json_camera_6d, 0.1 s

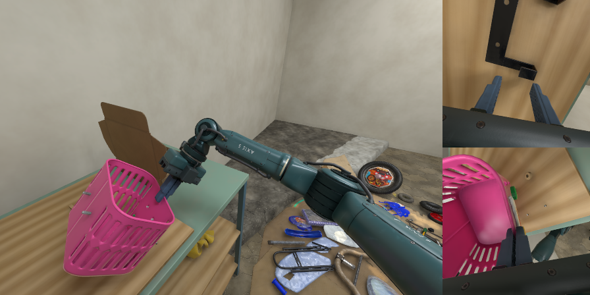R -154 128 467, -60 80 2, 60 43 68, 2. L -512 404 175, -1 89 46, 83 26 -49, 46. Base. Camera 505, 0 -88 -48
{"right": {"position": [-0.154, 0.128, 0.467], "rotation": [-0.539, -0.415, 0.733, 0.596, 0.428, 0.680], "gripper": 0.002}, "left": {"position": [-0.512, 0.404, 0.175], "rotation": [0.552, -0.379, 0.742, 0.834, 0.264, -0.485], "gripper": 0.046}, "base": [0.000, 0.000, 0.000]}

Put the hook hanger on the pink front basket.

{"right": {"position": [-0.154, 0.128, 0.467], "rotation": [-0.539, -0.415, 0.733, 0.591, 0.434, 0.680], "gripper": 0.000}, "left": {"position": [-0.510, 0.391, 0.199], "rotation": [0.567, -0.379, 0.731, 0.824, 0.265, -0.501], "gripper": 0.046}, "base": [0.000, 0.000, 0.000]}
